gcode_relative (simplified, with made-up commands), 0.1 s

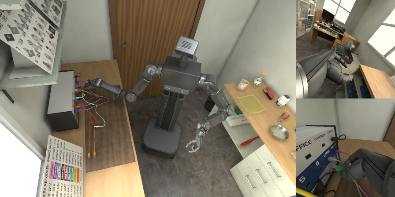R 164 -785 143, 31 -59 -74, -89 -46 -1, 3, tips 15 28 104, 15 49 106, 5 38 53, -9 36 47, -18 35 43. L 501 181 202, 56 -74 -37, -76 -64 11, 13, tips 13 -21 104, 13 -57 105, 5 -36 63, -8 -34 55, -18 -33 50. Base. Camera 1070 -36 1282, -64 -12 -76, -27 96 8

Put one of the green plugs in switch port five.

T1 G91 G1 X5.8 Y-3.7 Z-2.1 A0.0 B0.5 C0.3 S0.0
T2 G91 G1 X0.0 Y0.0 Z0.0 A0.0 B0.0 C0.0 S13.3
